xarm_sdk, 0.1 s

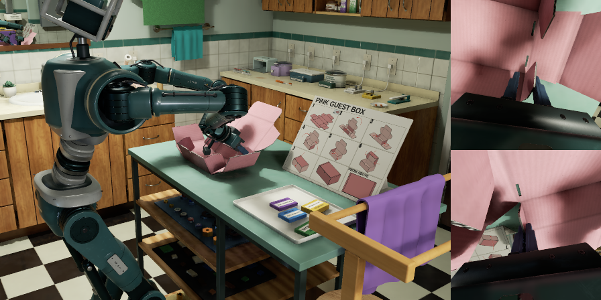R 568 -101 65, 75 3 -66, -1 100 4, 2. L 570 112 62, -15 -3 -99, 6 100 -4, 27. Base. Camera -438 -1459 641, 53 78 -32, 83 -56 0
right.set_servo_cartesian([567.8, -101.5, 64.6, 176.2, 48.6, 177.5])
right.set_gripper_position(18)
left.set_servo_cartesian([570.2, 111.6, 61.5, -177.9, -8.8, 176.1])
left.set_gripper_position(210)
base.move(0.0, 0.0, 0.0)

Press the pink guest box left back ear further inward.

right.set_servo_cartesian([568.6, -101.8, 61.6, 176.5, 48.6, 177.5])
right.set_gripper_position(0)
left.set_servo_cartesian([569.8, 111.7, 61.1, -177.9, -8.8, 176.1])
left.set_gripper_position(6)
